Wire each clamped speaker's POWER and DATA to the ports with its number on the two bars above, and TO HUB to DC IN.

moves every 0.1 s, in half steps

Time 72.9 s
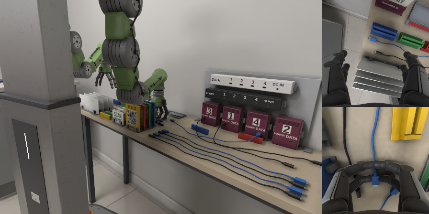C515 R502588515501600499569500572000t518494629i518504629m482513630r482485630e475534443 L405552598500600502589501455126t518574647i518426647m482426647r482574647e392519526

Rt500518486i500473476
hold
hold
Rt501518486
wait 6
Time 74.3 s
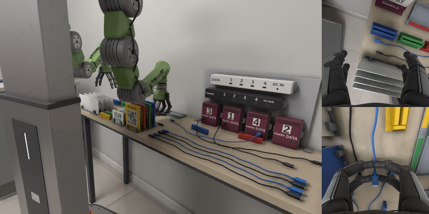C515 R507576512501600499569500572000t519494629i518504629m482513630r482485630e475532443 L405552598500600502589501455126t518574647i518426647m482426647r482574647e392519526

R580430447
R585438440500498500500
R586452432498492498500e515464489 Le500500502
R588466424498486498500e513462485 Le500502502
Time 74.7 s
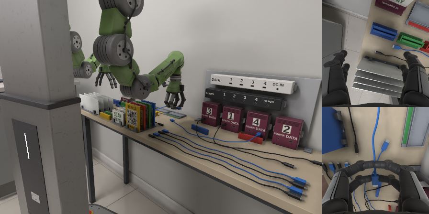C515 R523565501501600500568499574000t519494629i518504629m482513630r482485630e479527442 L405552598500600502589501455126t518574647i518426647m482426647r482574647e392519526

R585474416498482500500
R585480414500480500500
R585482414500480498500
R585484416498478498500
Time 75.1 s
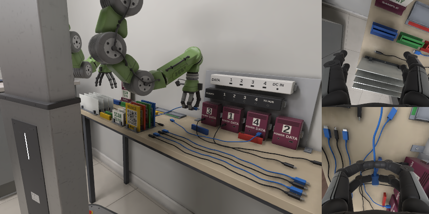C515 R541561483501600500557499582000t519494629i518504629m482513630r482485630e482522439 L405552597500600502589501455126t518574647i518426647m482426647r482574647e392519526

R583488418498466498500
R582494423498454498500
R578498427500446498500
R576500429500444498500
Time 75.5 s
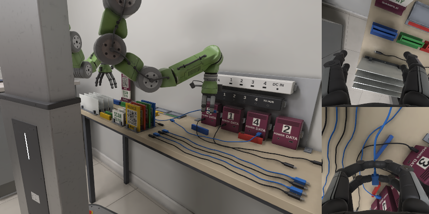C515 R561559465501600501523499597000t519494629i518504629m482513630r482485630e490519438 L405552598500600502589501455126t518574647i518426647m482426647r482574647e392519526

R574502431500442498500
R573504435498442498500
R562512448498442498500
R547520468500442498500
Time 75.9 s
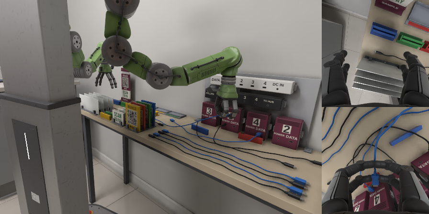C515 R576562453501600501480499598000t519494629i518504629m482513630r482485630e501515436 L406552597500600502589501455126t518574647i518426647m482426647r482574647e392519526

R527532492500442498500
R511540511500442498500
R506546522502442498500i500472475
R510550527504444498500
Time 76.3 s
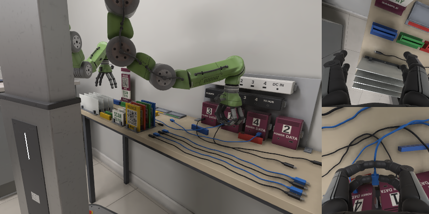C515 R579571456500600502441499581000t519494629i518504629m482513630r482485630e504516437 L405552597500600502589501455126t518574647i518426647m482426647r482574647e392519526

R521554538506458499500
R528554548508474501500
R530540544508486501500
R523524532
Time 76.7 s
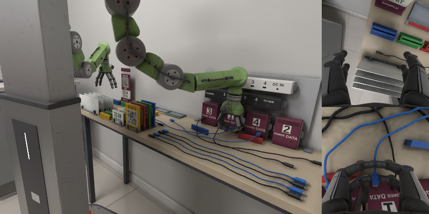C515 R585581465498600506427494568000t519494629i518504629m482513630r482485630e511516440 L406552598500600502589501455126t518574647i518426647m482426647r482574647e392519526

R512508517
hold
hold
hold
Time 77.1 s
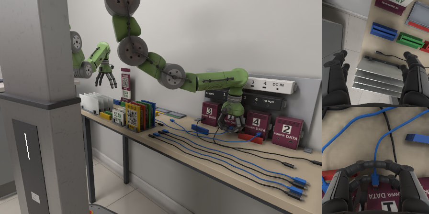C515 R586582466499600506427494568000t519494630i518504629m482513630r482485630e513515441 L405552597500600502589501455126t518574647i518426647m482426647r482574647e392519526

hold
hold
R498500500
hold
hold
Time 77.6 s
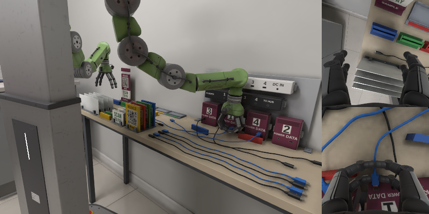C515 R586582466499600507427494568000t519494629i518504629m482513630r482485630e513516441 L406552597500600502589501455126t518574647i518426647m482426647r482574647e392519526

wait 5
Rm500470477
hold
hold
R502494504
R505492510
R505496510
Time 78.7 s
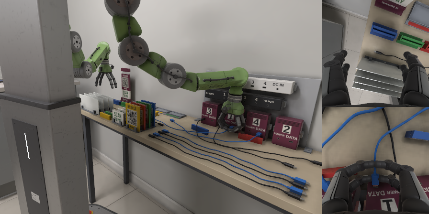C515 R587581468499600507427495569000t519494630i518504630m482513630r482485630e513515442 L406552597500600502589501455126t518574647i518426647m482426647r482574647e392519526

R505500506
R504502504
R504502504
R504500504502500498500m500470476
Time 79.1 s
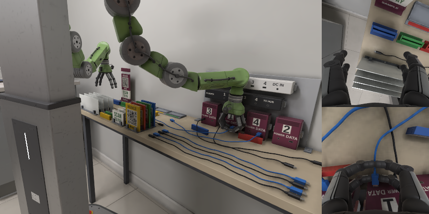C515 R588582468498600507427494569000t519494630i518504630m482513630r482485630e515514442 L406552597500600502589501455126t518574647i518426647m482426647r482574647e392519526

R505498506
R507496507504500496500
R509496511t499519484r500532475
R511494511504500496500
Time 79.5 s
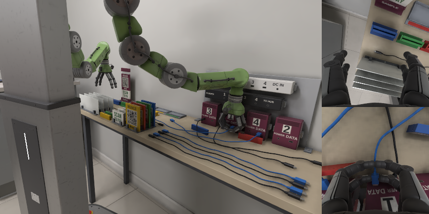C515 R589582469500600509427494569000t518494630i518504630m482513630r482485630e515515442 L405552597500600503589501455126t518574647i518426647m482426647r482574647e392519526

R513494515
R516494517
R518492517
R518492517
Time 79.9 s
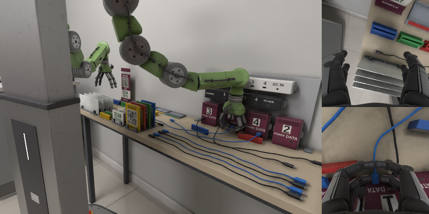C515 R590582470501600510427494569000t518494630i518504630m482513630r482485630e515514442 L405551597500600503589501455126t518574647i518426647m482426647r482574647e392519526

hold
hold
hold
R507494507t500517486i500475478m500472479r500529478
R502494502t500506494i500488490m500484490r500518489
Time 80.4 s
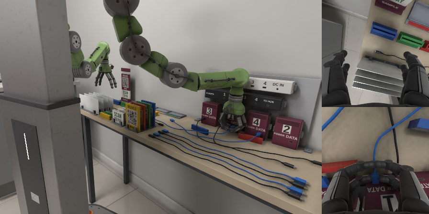C515 R590582470501600510427494568000t518493630i518504630m482513630r482485630e515515443 L405551597500600503589501455126t518574647i518426647m482426647r482574647e392519526

R500494500t500493500i500507499m500499498r500502498
R500494500t500488501i500514501m500505500r500496500
R500492500t500488502i500516501m500506500r500495500
R496490498i500512502m500506501
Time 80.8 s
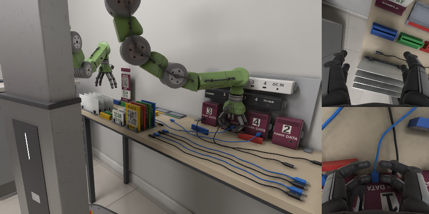C515 R590581471502599510427494568020t518481631i518518630m482518630r482482630e515515442 L405552598500600502589501455126t518574647i518426647m482426647r482574647e392519526

R485474485496500500500t500498500i500504500m500503500
R473456470492502501500t500501500m500501500r500500501
R460454451490516501500i500498500m500499500r500501500
R448466434488532503500
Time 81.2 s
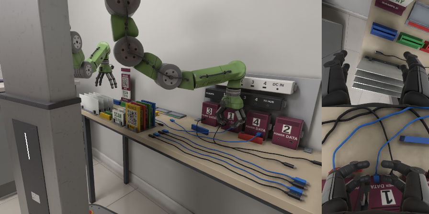C515 R583573463502600504433498574022t518481631i518519630m482519630r482481631e509516440 L406552597500600502589501455126t518574647i518426647m482426647r482574647e392519526

R452482432492544503500
R462494435496552502500
R468502437498556502500
R471502438500556502500
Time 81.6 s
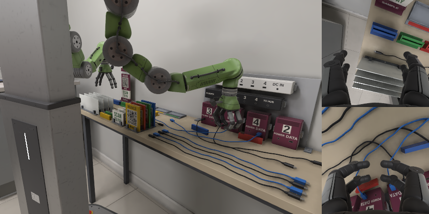C515 R576572449502600501466499594021t518481631i518518630m482518630r482481631e500519435 L405552597500600502589501455126t518574647i518426647m482426647r482574647e392519526

R471502438500556502500
R473502438498556500500
R471502440498554500500
R469502440500554502500
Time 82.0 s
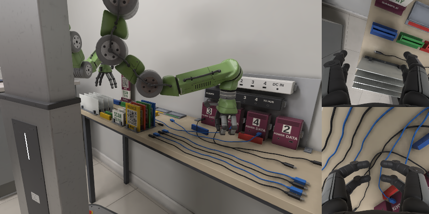C515 R570573436502600500507499600021t518481631i518518630m482518630r482481631e493522431 L405552597500600502589501455126t518574647i518426647m482426647r482574647e392519526

R465500441500556502500
R459500443500556500500
R443498445498554500500
R425496450498552502500
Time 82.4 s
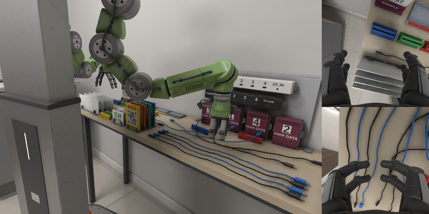C515 R561573425502600500542499591021t518481631i518518630m482518630r482481631e484524428 L406552597500600502589501455126t518574647i518426647m482426647r482574647e392519526

R416498463500544500500
R420500475500534500500
R434502484498524502500
R455502490498516502500
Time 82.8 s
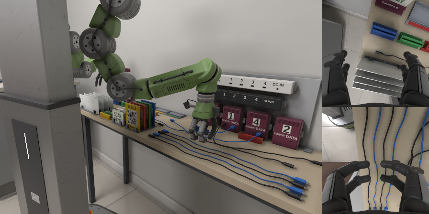C515 R544572419502600499566499575021t518481631i518518630m482518630r482481631e469525429 L405552597500600502589501455126t518574647i518426647m482426647r482574647e392519526

R477502494
R494500497
hold
hold
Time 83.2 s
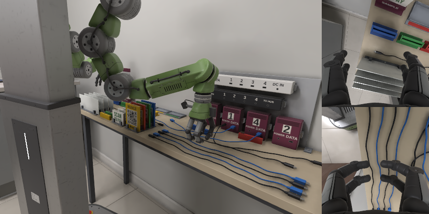C515 R542573418501600499567500574021t518481631i518518630m482518630r482481631e466525429 L405552597500600502589501455126t518574647i518426647m482426647r482574647e392519526

hold
B498494500
B494483500
B490471500
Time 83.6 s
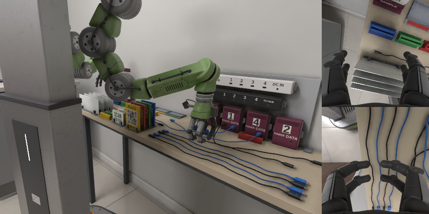C515 R544572416502600498567500574021t518481631i518518630m482518630r482481631e469525427 L407553595501600502589500455126t518574647i518426647m482426647r482574647e394519524

B487461500
B484451499
B482445499
B480441499
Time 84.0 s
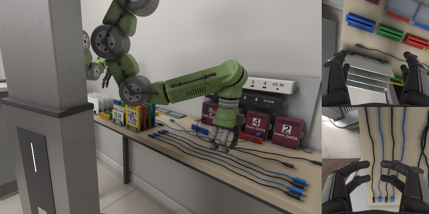C515 R561573398501600499567500574021t518481631i518518630m482518630r482481631e484525412 L425552578500600502589501455126t518574647i518426647m482426647r482574647e409519509

B480441500
B480442500
B482446500
B483451499
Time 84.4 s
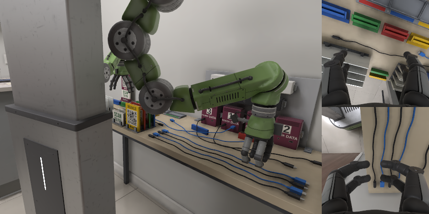C515 R579573379501600499567500574021t518481631i518518630m482518630r482481631e501525393 L443551559500600503589501455126t518574647i518426647m482426647r482574647e427519490

B486460499
B490470500
B494481500
hold
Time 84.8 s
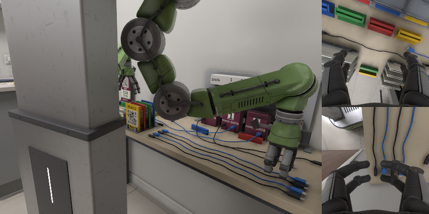C515 R588573370501600499568500574021t518481631i518518630m482518630r482481631e511525382 L452551549500600503589502454126t518574647i518426647m482426647r482574647e437519479

hold
hold
hold
hold
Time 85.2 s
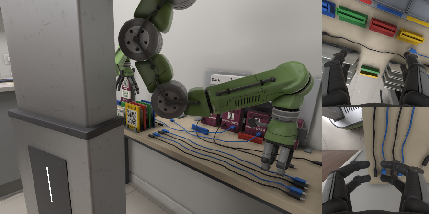C515 R587572371502600499568500574021t518481631i518518630m482518630r482481631e511525382 L450552551500600502589501454126t518574647i518426647m482426647r482574647e437519479

hold
hold
hold
hold
